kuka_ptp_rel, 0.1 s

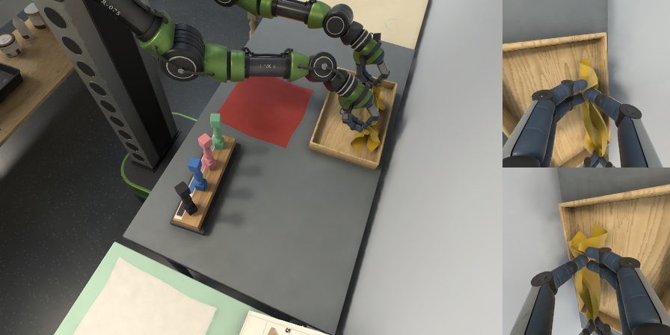R joints -25 29 57 -48 -30 -127, 750 23 65, 46 1 -89, -89 -3 -46, 0, tips 0 -7 143, 12 7 145, -12 7 145. L joints -1 18 74 15 -27 157, 743 204 63, 45 2 -89, 87 -22 44, 0, tips 0 6 143, 12 -7 145, -12 -7 145. Torso joints 677. Base. Camera 670 -625 841, -19 44 -88, 92 39 0

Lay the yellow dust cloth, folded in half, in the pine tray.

R: PTP_REL {A1 -0.20, A2 -1.06, A3 0.90, A4 1.66, A5 -0.95, A6 -1.17}
L: PTP_REL {A1 -0.02, A2 -0.85, A3 0.70, A4 -0.49, A5 -1.63, A6 0.83}
